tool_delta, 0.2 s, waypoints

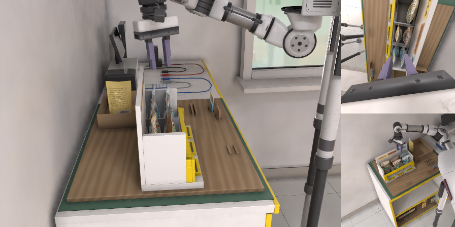R -36 254 936, 8 100 -5, -91 5 -42, 32. Base. Camera 527, -1 40 92, 100 3 0

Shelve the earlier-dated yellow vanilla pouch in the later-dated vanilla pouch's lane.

R403505467507476452499 B499500500
